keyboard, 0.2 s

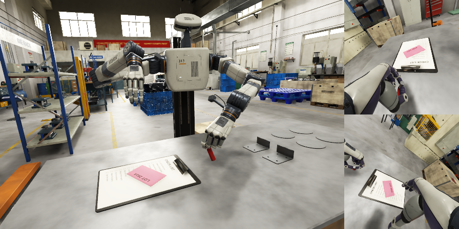R -134 92 709, 0 100 0, 13 0 -99, 96, tips 15 -12 123, 21 106 124, 4 106 125, -13 107 122, -28 104 102. L 123 289 638, -28 95 15, 63 6 77, 2, tips 18 -34 106, 19 -56 108, 6 -45 65, -10 -42 59, -22 -41 53. Base. Camera 349, -1 22 97, 100 5 0

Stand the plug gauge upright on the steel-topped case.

L> r1 i4 j5 x2
